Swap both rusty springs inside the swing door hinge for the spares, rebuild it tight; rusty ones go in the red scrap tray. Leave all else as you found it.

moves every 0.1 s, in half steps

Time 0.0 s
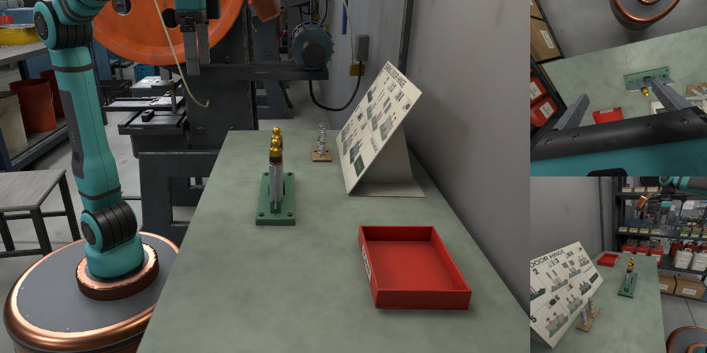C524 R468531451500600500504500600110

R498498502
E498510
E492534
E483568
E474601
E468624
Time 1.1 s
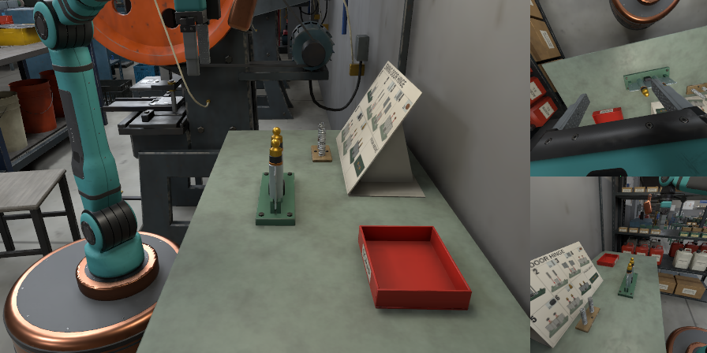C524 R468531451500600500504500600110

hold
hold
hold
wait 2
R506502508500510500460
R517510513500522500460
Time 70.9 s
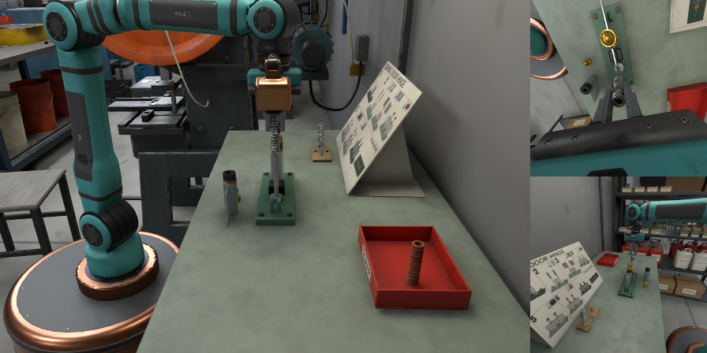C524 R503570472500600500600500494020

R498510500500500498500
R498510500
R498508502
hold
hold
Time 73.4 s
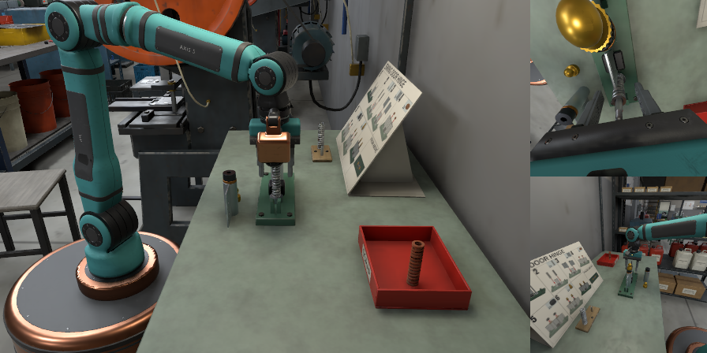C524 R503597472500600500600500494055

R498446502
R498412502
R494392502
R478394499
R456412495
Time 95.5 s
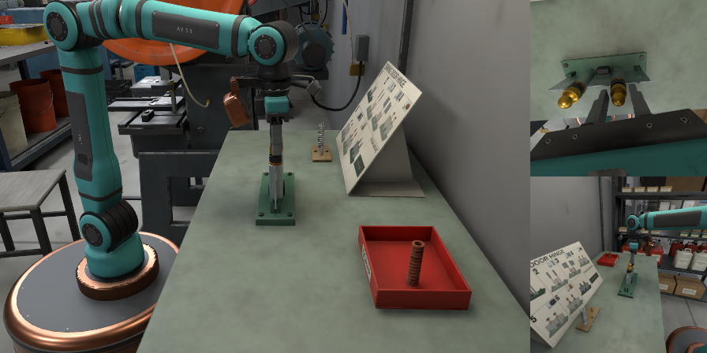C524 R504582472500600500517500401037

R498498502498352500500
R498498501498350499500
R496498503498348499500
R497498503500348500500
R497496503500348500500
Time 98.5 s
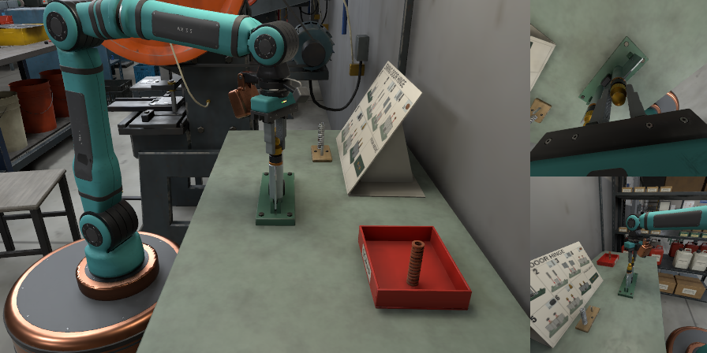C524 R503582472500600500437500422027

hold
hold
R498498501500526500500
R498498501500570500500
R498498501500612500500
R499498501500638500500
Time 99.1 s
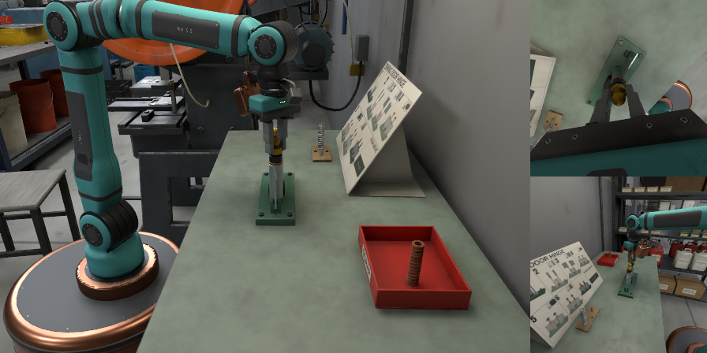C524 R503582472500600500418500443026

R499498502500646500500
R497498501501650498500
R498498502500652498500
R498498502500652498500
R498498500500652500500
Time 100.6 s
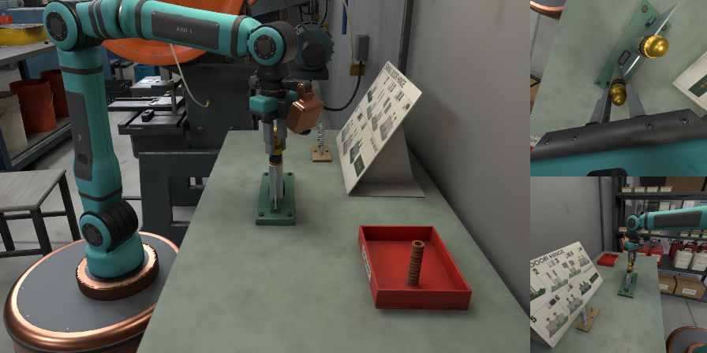C524 R503582472500600500579500561026

R499498502500652500500
R497498501500652500500
R498498501500652500500
R498498502500652500500
R498498502500650500500
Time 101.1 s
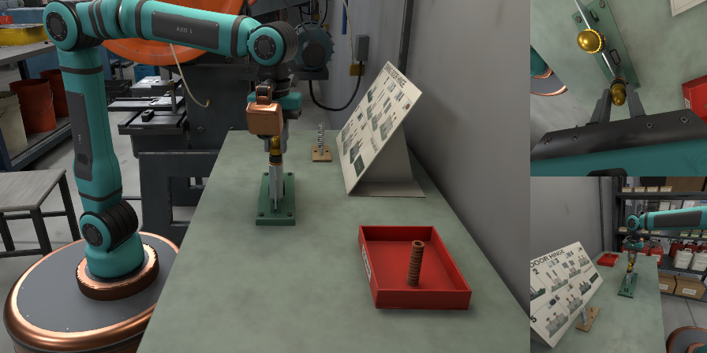C524 R503582472500600500593500463026

R498498501500650500500
R498498501500650500500
R499498501500652500500
R499498502500652500500
R497498501500628500500
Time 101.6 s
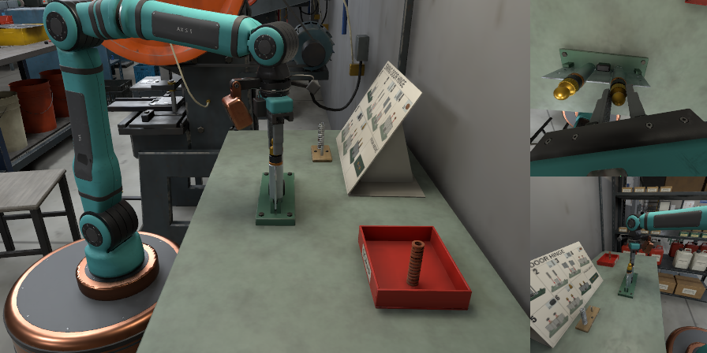C524 R503582472500600500516500401026

R498498502500584500500
hold
hold
hold
hold
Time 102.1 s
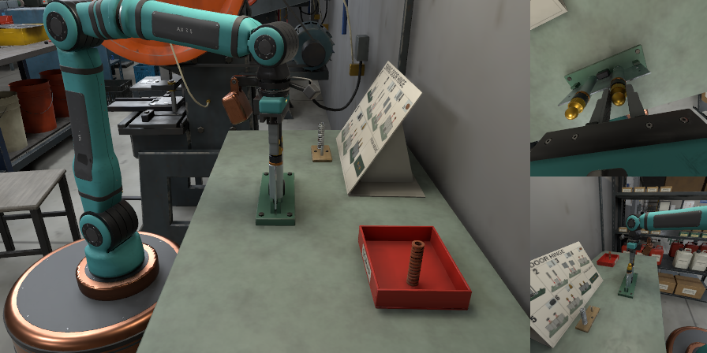C524 R503582472500600500480500402026

R498498502500500500510
hold
hold
hold
R498498500500492500500
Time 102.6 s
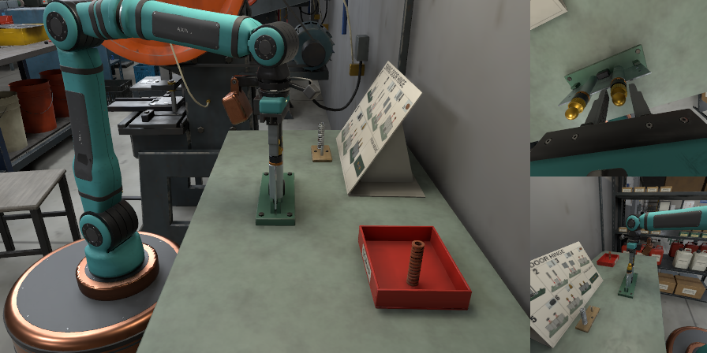C524 R503582472500600500480500402036

R498496500500454500500
R498496500500408500500
R498496502500372500500
R498498502500356500500
R498498502500352500500
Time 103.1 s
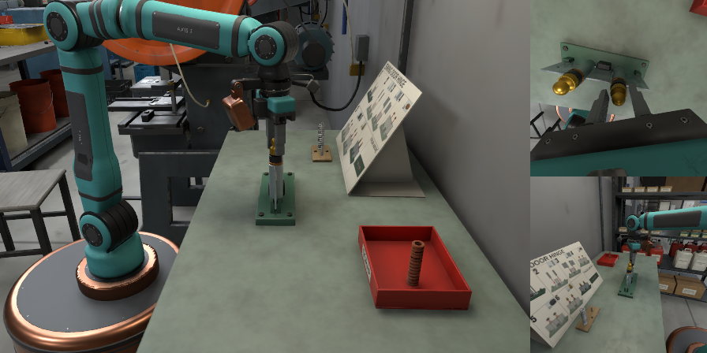C524 R503582472500600500536500407036

R497498501500350500500
R497498501498348499500
R499498501499348499500
R497498502499348498500
R499498503500348500500
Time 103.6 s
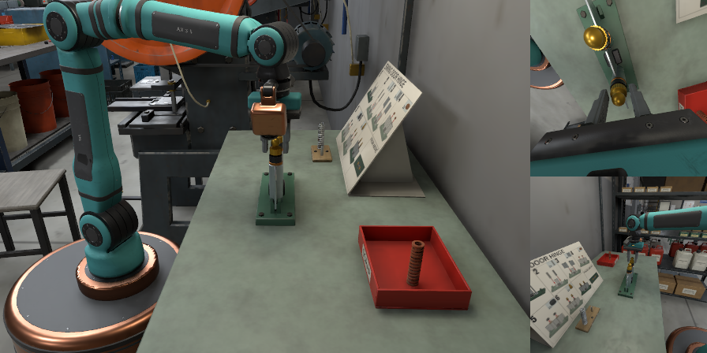C524 R503583472500600500600500493036

R498496502500348500500
R498496502500348500500
R498496501500348500500
R497498501500350500500
R499498502500350500500
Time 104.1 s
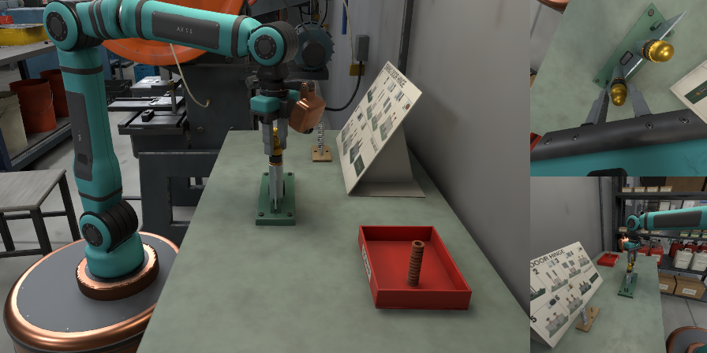C524 R503582472500600500565500576036

R498498501500350500500
R498498501500348500500
R498498501500348500500
R498498502500348500500
R498498502500348500500
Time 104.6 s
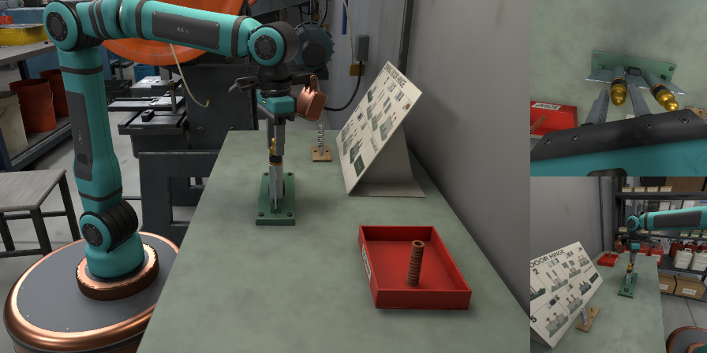C524 R503583472500600499458500591036

R497496501500348500500
R497496501500348500500
R499496501500348500500
R498498501500350500500
R498498501500350500500
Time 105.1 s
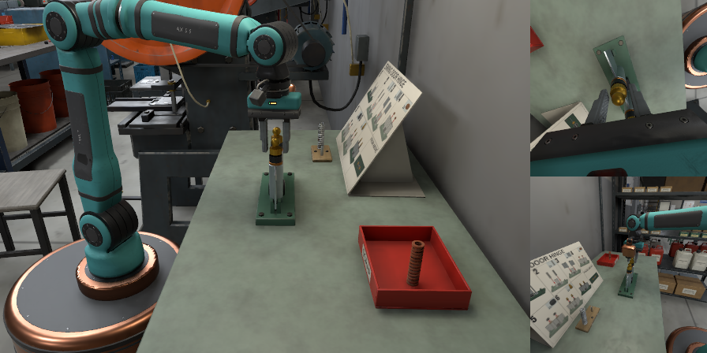C524 R503582472500600500401500510036

R498498500500350502500
R498498502500348502500
R500498502500356502500
R499498502500394500500
R499496502500438500500
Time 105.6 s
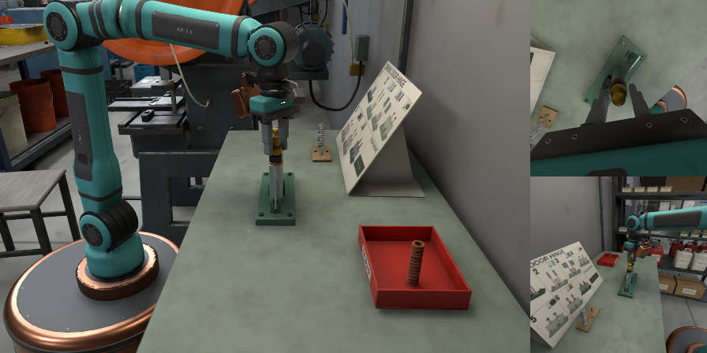C524 R503582472500600500432500426036

hold
R497498503500494500464
hold
hold
hold
R497498503500508500500
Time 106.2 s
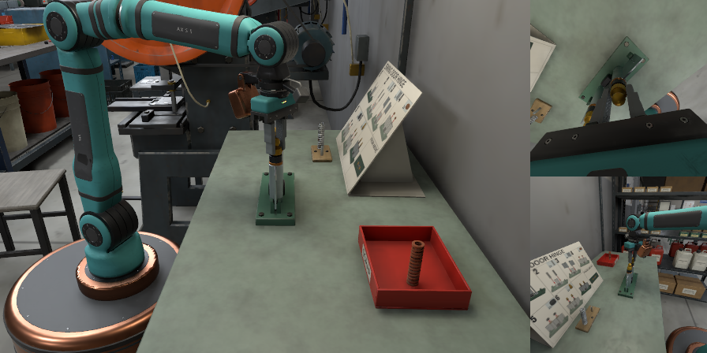C524 R503582472500600500437500423027

R497498503500546500500
R497498503500590500500
R497498503500628500500
R497498503500646500500
R497498501500652500500
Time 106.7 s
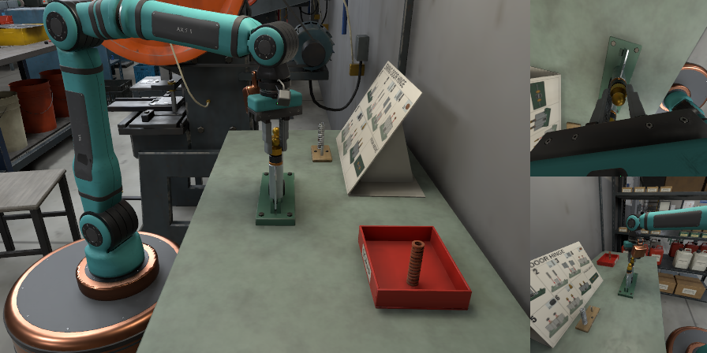C524 R503582472500600500405500468027

R497498501500652500500
R498498502500652500500
R498498502500652500500
R499498503500652500500
R498498501500652500500
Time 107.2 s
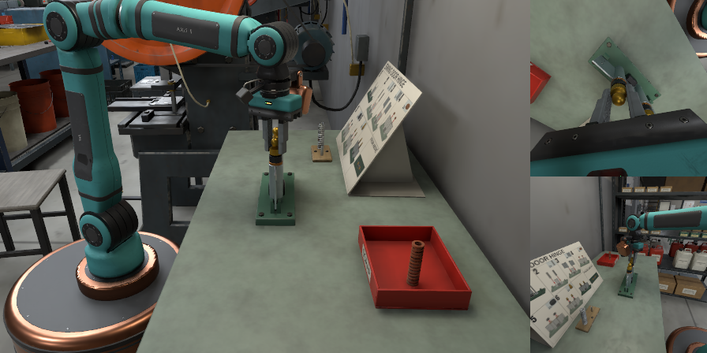C524 R503582472500600500425500566027

R498498501500652500500
R499498502500652500500
R499498502500652500500
R498498501500650500500
R498498502500650500500
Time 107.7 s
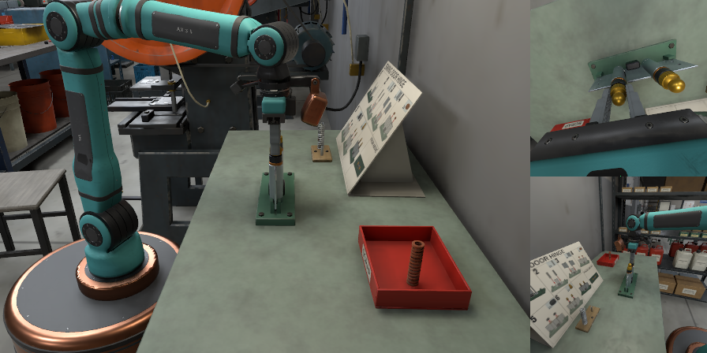C524 R503582472500600500508500600027

R498498502500652500500
R498498501500652500500
R498498501500652500500
R499498501500652500500
R499498502500652500500
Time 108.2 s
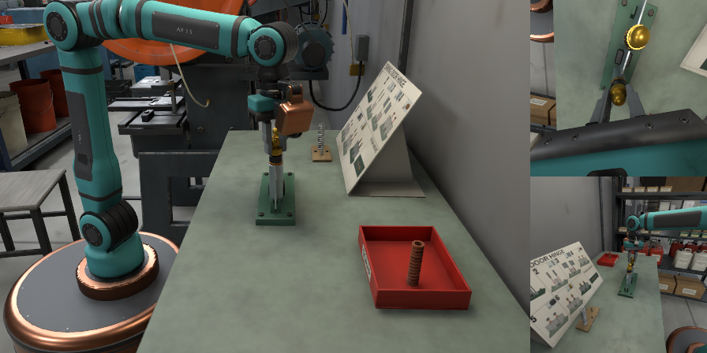C524 R503582472500600500594500534027

R497498501500652500500
R498498502500652500500
R498498502500652500500
R498498501500652500500
R498498501500652500500
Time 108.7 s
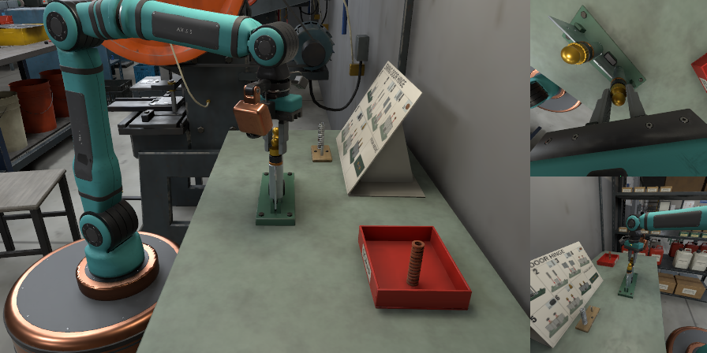C524 R503583472500600500577500437027

R498498501500650500500
R497498500500650500500
R497498501500644500500
R498498501500606500500
R498498502500562500500
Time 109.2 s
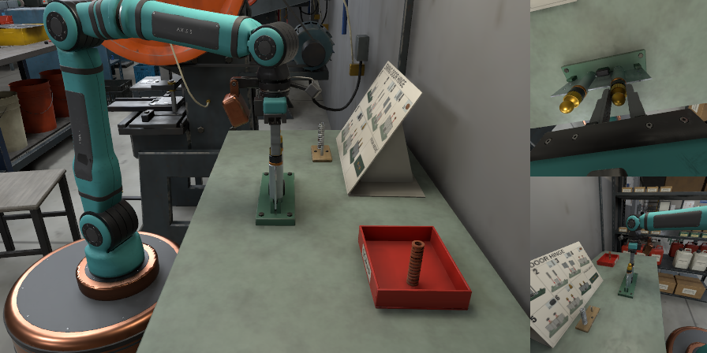C524 R504583472500600500490500400027

hold
hold
hold
hold
R498498500500500500510
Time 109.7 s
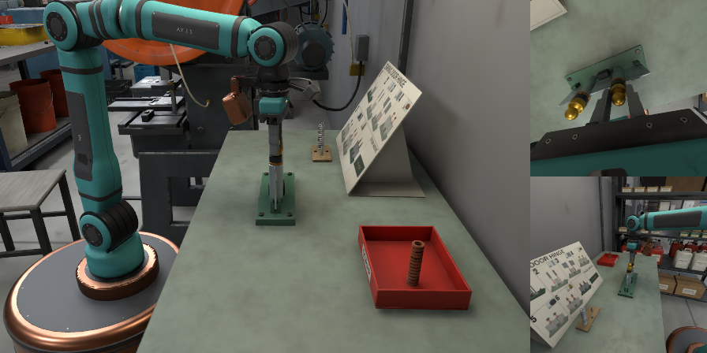C524 R504583472500600500480500402027

hold
hold
R498498502
R496498503500474500500
R496498503500430500500
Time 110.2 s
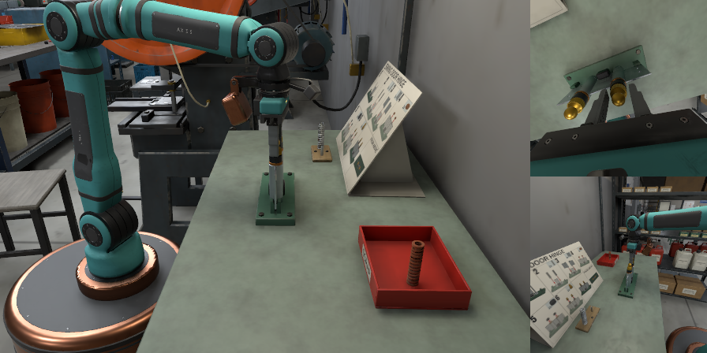C524 R503583472500600500485500401037

R498498502500388500500
R498496502500362500500
R498498502498352500500
R498496501498350499500
R497498501498350499500
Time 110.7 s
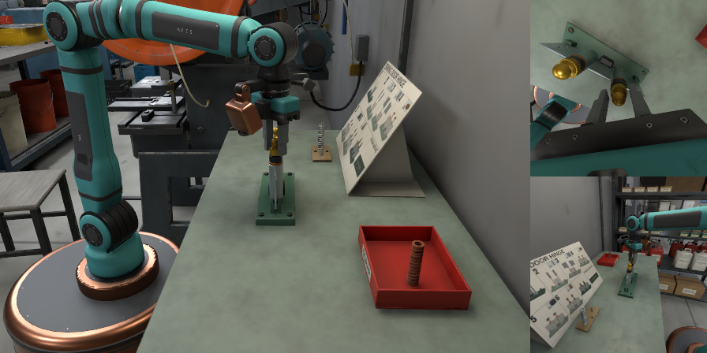C524 R503583472500600500570500429037

R499496502500350500500
R498498501500348500500
R498498501500348500500
R498498501500348500500
R498498502500348500500
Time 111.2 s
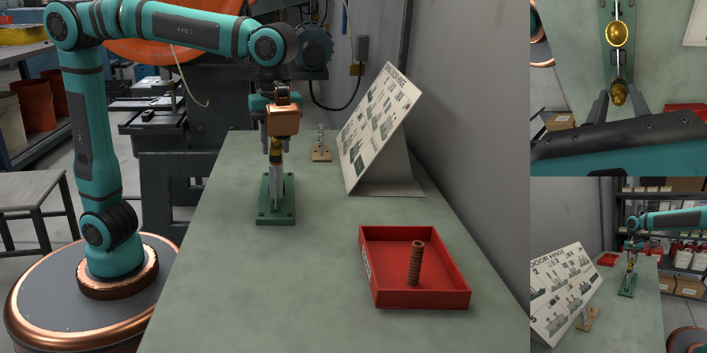C524 R503583472500600500597500524037

R498498502500348500500
R497498501501348498500
R497496501501350498500
R499496501500350500500
R498496501500348500500
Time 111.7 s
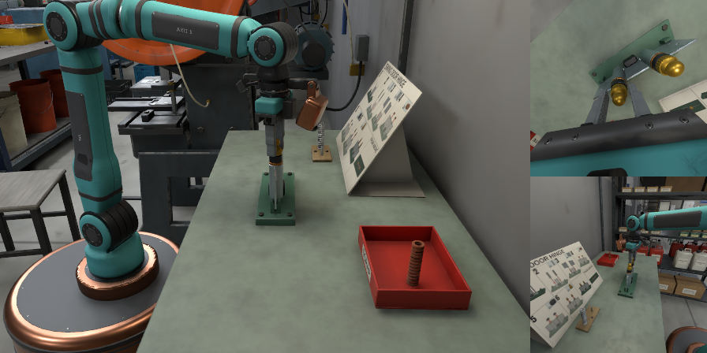C524 R503583472500600500529500596037

R499498503500348500500
R498498502500348500500
R498498502500348500500
R498498501500348500500
R497498501500348500500
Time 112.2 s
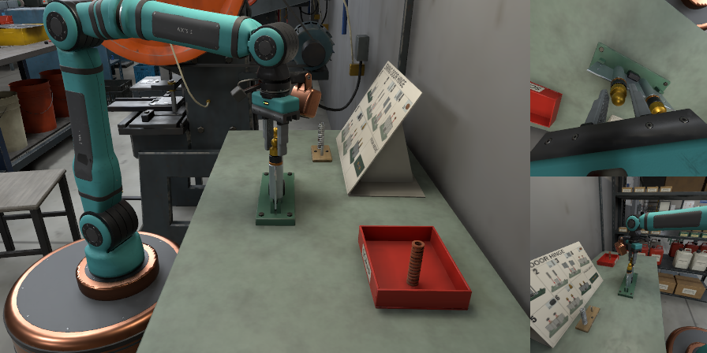C524 R503583472500600500440500580037

R497498500500350500500
R498496501500350500500
R498496501500350500500
R499496503500348500500
R498498502500348500500
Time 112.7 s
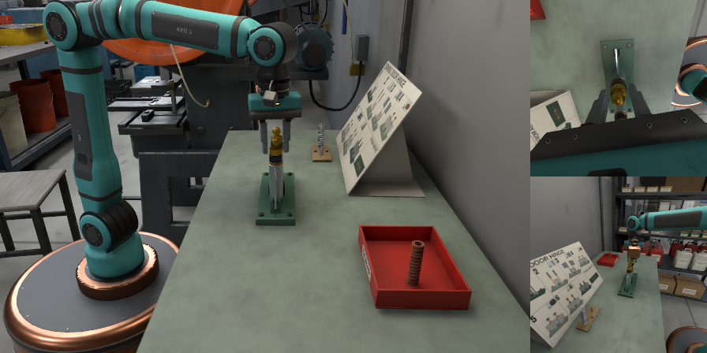C524 R503583472500600500402500479037

R498498502500348500500
R497498501500374500500
R499498502500418500500
R499498502499460502500
hold
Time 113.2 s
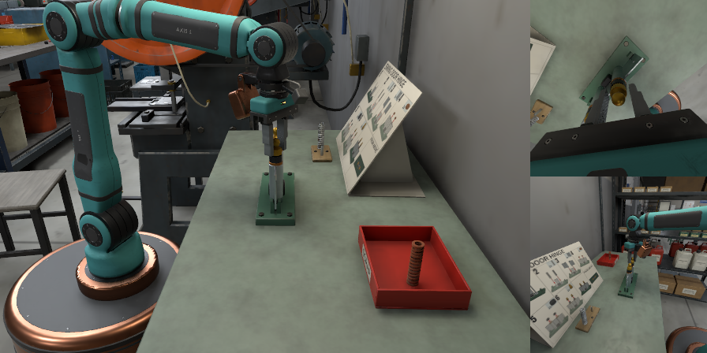C524 R503583472500600500436500423037

R498498501500496500464
hold
hold
hold
R498496501500526500500
R498496501500570500500
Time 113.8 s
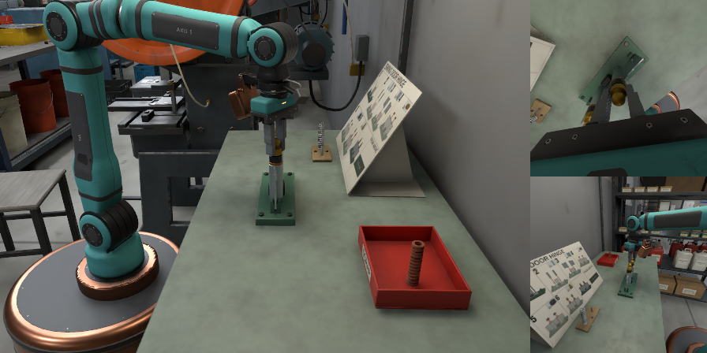C524 R503583472500600500435500424027

R498498501500612500500
R499498501500638500500
R499498502500646500500
R497498501500650500500
R498498502500650500500
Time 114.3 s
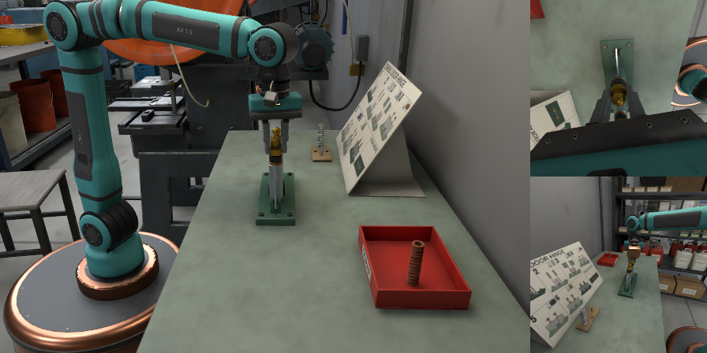C524 R503583472500600500400500499027

R498498502500652500500
R498498502500652500500
R498498501500652500500
R498498501500652500500
R499498501500652500500
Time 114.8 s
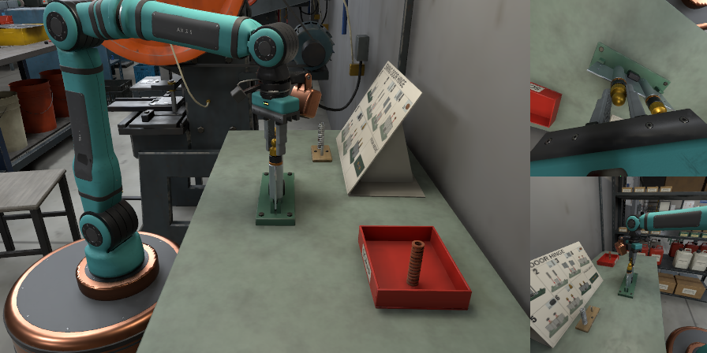C524 R503583472500600500440500580027

R497498501500652500500
R497498501500652500500
R498498502500652500500
R498498502500652500500
R498498501500650500500
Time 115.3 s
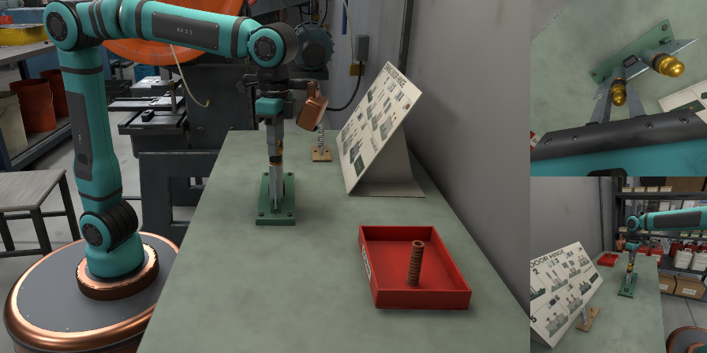C524 R503583472500600500548500588027

R498498501500650500500
R498498501500652500500
R499498502500652500500
R497498501500652500500
R498498501500652500500
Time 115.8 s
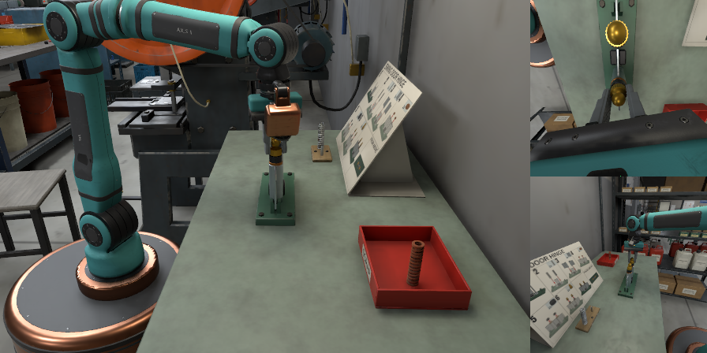C524 R503583472500600500600500504027

R498498502500652500500
R498498502500652500500
R498498501500652500500
R498498501500652500500
R499498501500652500500
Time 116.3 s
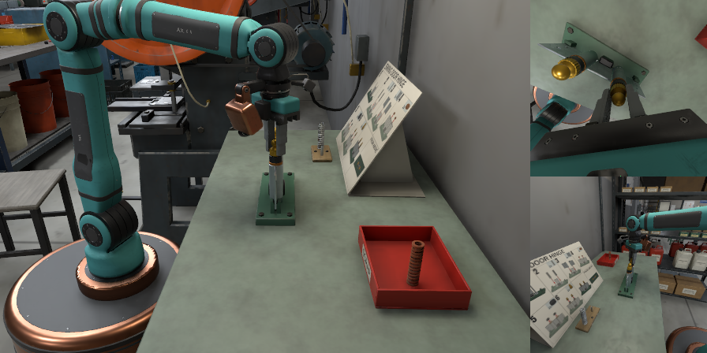C524 R503583472500600500554500416027

R497498501500650500500
R497498501500626500500
R498498502500582500500
hold
hold
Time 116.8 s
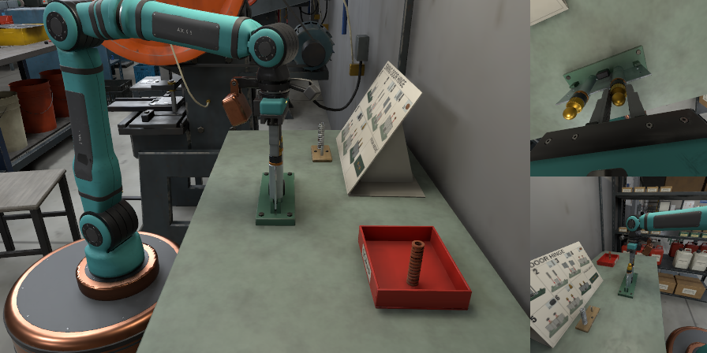C524 R503583472500600500482500402027

hold
hold
R498496502500500500510
hold
hold
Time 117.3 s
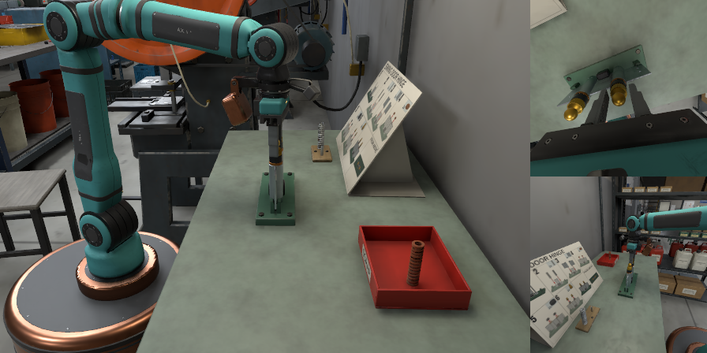C524 R503583472500600500480500402037

R498498500
R498498500500494500500
R498498500500458500500
R498498502500416500500
R498498502500382500500
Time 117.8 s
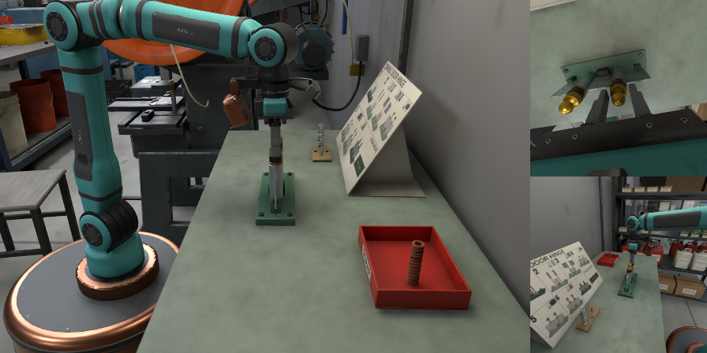C524 R503583472500600500505500400037

R498498502500366500500
R498498502500360500500
R497496501500358500500
R497496501498358499500
R499496502498360499500
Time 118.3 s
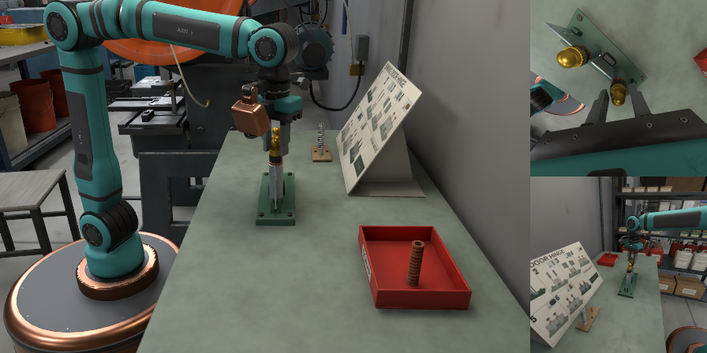C524 R503583472500600500584500446037

R497498502499360498500
R498498501500360500500
R498498501500358500500
R498498502500358500500
R498498502500358500500
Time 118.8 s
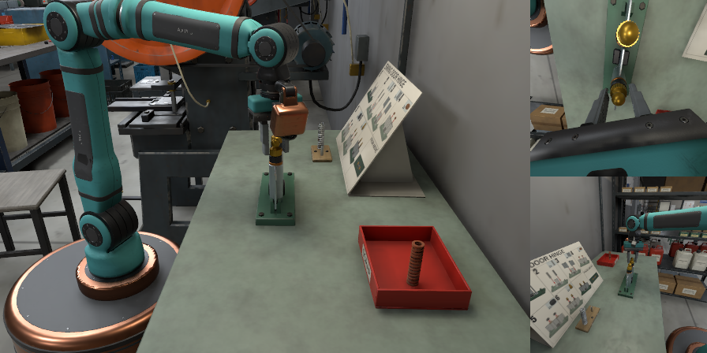C524 R503583472500600500592500539037

R497498503500360500500
R497496501500360500500
R499496502500360500500
R498496501500358500500
R498498501500358500500
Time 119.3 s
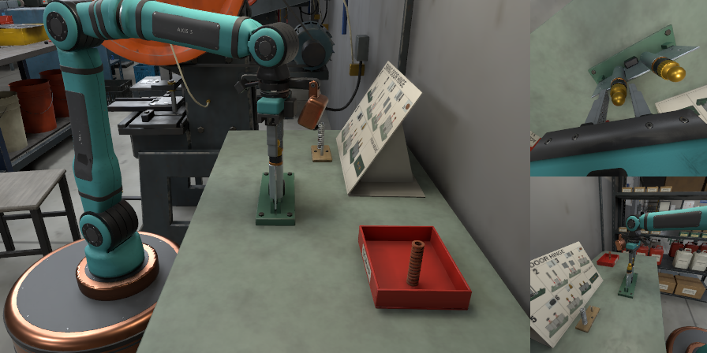C524 R503583472500600500521500598037

R498498501500358500500
R498498500500360500500
R498498502500360500500
R498498501500360500500
R499498502500360500500
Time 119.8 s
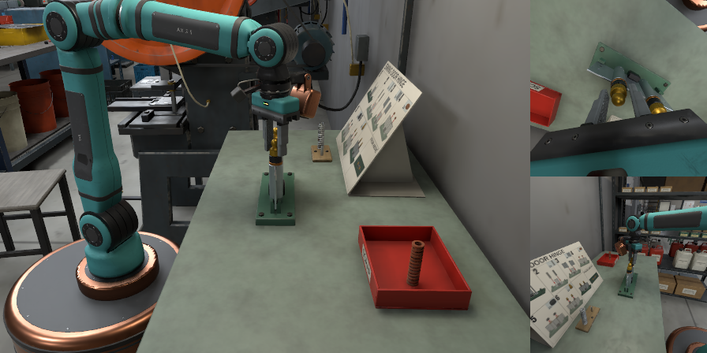C524 R503583472500600499431500573037

R499496502500358500500
R498496501500358500500
R498498501500366500500
R498498501500402500500
R498498502
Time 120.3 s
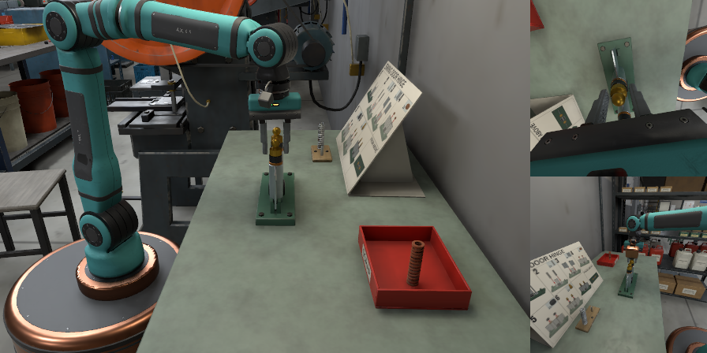C524 R503583472501600500400501495037

R498498502500478502500
R498498502500494502464
R498498502
R498498502500500500500
hold
R498498502500508500500
R498498502500542500500
